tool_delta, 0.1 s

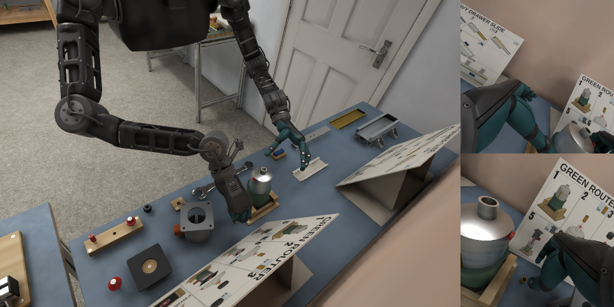R 76 622 378, 4 100 3, 56 0 -83, 19, tips 15 23 124, 15 71 126, 6 43 74, -10 40 66. L 224 542 531, -35 47 -81, -91 1 40, 96, tips 15 12 123, 21 -106 124, 4 -106 125, -13 -107 122. Camera 695, 6 71 71, 100 -9 0

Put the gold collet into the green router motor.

R499499519500500500501t500500500i500500500m500500500r500500499 L500500500
